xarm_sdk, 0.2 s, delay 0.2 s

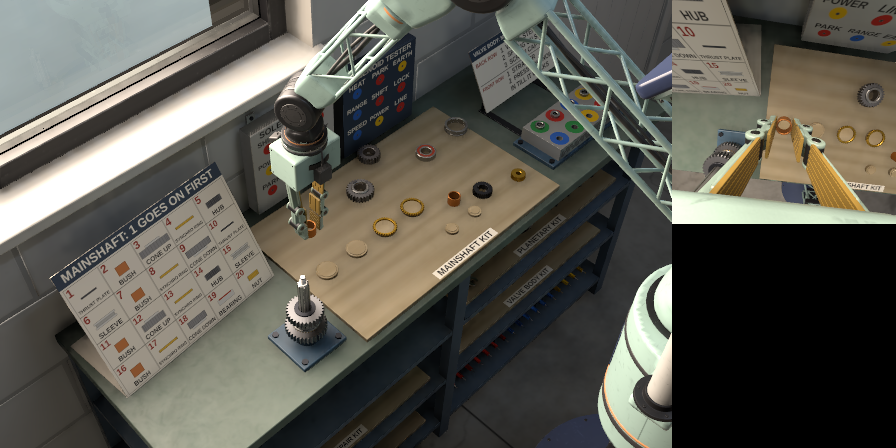R 747 331 155, 2 0 -100, 0 -100 0, 29. Camera -238 1136 1531, 50 -45 -74, -68 -73 -2
arm.set_servo_cartesian([747.3, 331.5, 154.8, 179.8, -1.0, -0.2])
arm.set_gripper_position(142)

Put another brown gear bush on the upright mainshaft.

arm.set_servo_cartesian([690.3, 387.5, 220.0, 180.0, -0.1, -0.1])
arm.set_gripper_position(97)
